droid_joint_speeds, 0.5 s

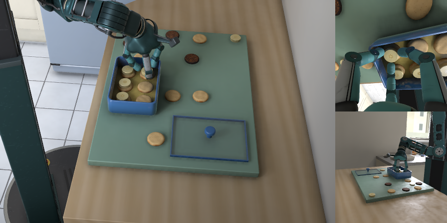R joints 65 -16 125 50 -101 105, 260 -141 967, 14 6 -99, -91 -39 -15, 33, tips 0 -25 152, 21 12 152, -21 12 153. Torso joints 836. Base. Camera -48 -1098 1829, 26 65 -72, 94 -33 4

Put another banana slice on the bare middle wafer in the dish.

[-0.06, 0.07, 0.22, 0.05, -0.23, 0.20, 0.77, 0.000, 0.000, 0.000, 0.000, 0.000, 0.000, 0.000, 0.000, 0.000, 0.000, 0.000, 0.000, 0.000]
